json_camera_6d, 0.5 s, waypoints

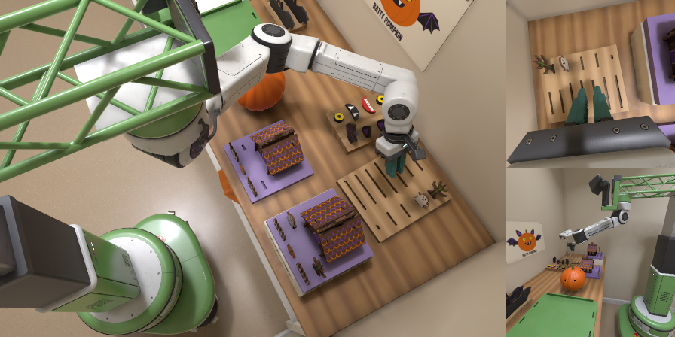R 382 4 991, 21 69 69, -87 45 -18, 15. Base. Camera 1076, 0 -37 -93
{"arm": {"position": [0.382, 0.004, 0.991], "rotation": [0.438, 0.569, -0.696, -0.874, 0.452, -0.181], "gripper": 0.015}, "base": [0.000, 0.000, 0.000]}

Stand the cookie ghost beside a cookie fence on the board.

{"arm": {"position": [0.483, 0.050, 1.016], "rotation": [0.447, 0.577, -0.684, -0.869, 0.462, -0.179], "gripper": 0.015}, "base": [0.000, 0.000, 0.000]}
